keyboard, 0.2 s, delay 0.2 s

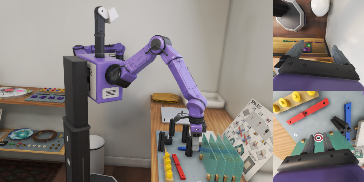R 304 556 989, 7 100 -2, 18 0 98, 30. L -128 433 1941, 0 100 0, 21 0 98, 94. Base. Camera 666, 1 29 96, 100 -5 0

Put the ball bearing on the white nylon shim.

R> d6 r5 w48 x10
